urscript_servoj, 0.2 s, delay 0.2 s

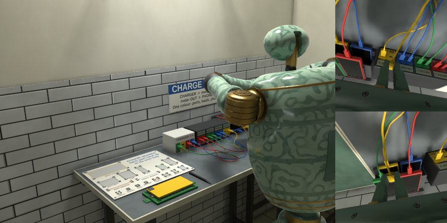R joints 123 59 -123 110 -123 62 -147, 571 -302 122, 47 6 -88, -14 99 -1, 15. L joints 109 -16 -106 68 -133 93 -111, 546 -134 122, 47 7 -88, -14 99 0, 11. Torso joints 258. Base. Camera -691 953 604, 84 -47 -26, -49 -87 -3
servoj([2.1382, 1.0274, -2.1466, 1.9208, -2.1551, 1.0789, -2.5654]) # right
rq_move(221) # right
servoj([1.8961, -0.2848, -1.8478, 1.1886, -2.3254, 1.6235, -1.9427]) # left
rq_move(230) # left
set_torso([0.258])
set_base([0.000, 0.000, 0.0000])

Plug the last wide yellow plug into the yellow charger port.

servoj([2.1320, 1.0134, -2.1423, 1.9213, -2.1618, 1.0807, -2.5483]) # right
rq_move(255) # right
servoj([1.8515, -0.2834, -1.8729, 1.1600, -2.3397, 1.5828, -1.9358]) # left
rq_move(254) # left
set_base([0.000, 0.000, 0.0002])
